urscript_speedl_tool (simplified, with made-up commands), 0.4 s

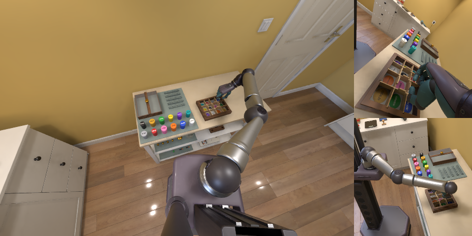R 339 713 599, -10 99 -4, -97 -11 -22, 7, tips 17 31 106, 18 63 108, 6 43 74, -10 40 66, -21 39 60. Base. Camera 811, 0 86 51, 100 0 0

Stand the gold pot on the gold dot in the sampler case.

speedl(in_tool([0.000, 0.000, 0.000, 0.00, 0.00, 0.00]), a=5)
rq_move(119)
set_thumb([0.000, -0.068, 0.043])
set_index([0.002, 0.079, 0.044])
set_middle([-0.005, 0.068, 0.103])
set_ring([0.000, 0.000, 0.000])
set_little([0.000, 0.000, 0.000])
set_base([0.000, 0.000, 0.000])
